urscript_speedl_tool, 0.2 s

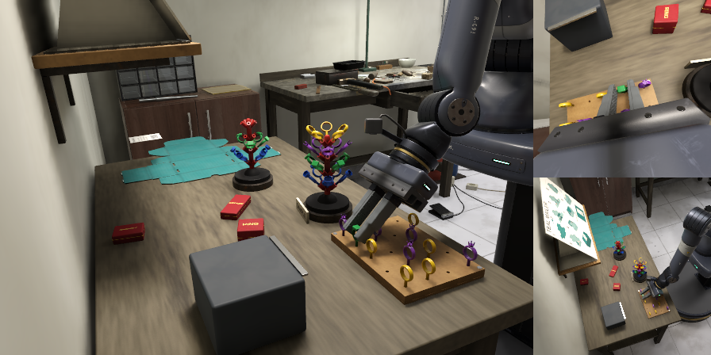R 123 308 551, -65 72 -26, -37 0 93, 21. Base. Camera 1151, -2 36 93, 100 6 0

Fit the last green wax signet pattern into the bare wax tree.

speedl(in_tool([0.051, 0.001, -0.049, 0.00, 0.00, 0.00]), a=5)
rq_move(208)
set_base([0.000, 0.000, 0.00])
